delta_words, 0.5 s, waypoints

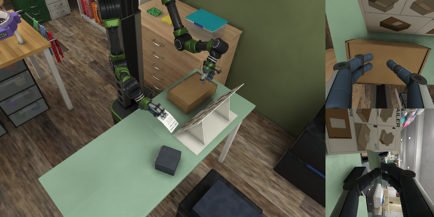R 20 1015 806, 82 16 -56, 13 -99 -9, 0, tips 0 -6 145, 12 6 146, -12 6 146. L 300 1028 1095, 1 100 -2, -73 -1 -68, 29, tips 0 24 145, 12 -22 147, -12 -22 146. Base. Camera 1204, 2 77 64, 100 -2 0

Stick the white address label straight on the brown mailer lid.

R right 49 up 1 away 92 tipaway 1 cw 5 tipleft 1t500515492i500486493m500484492 L left 1 near 2 tipaway 2 tipright 1 open 1t500500500i500500500m500500500 B500500500
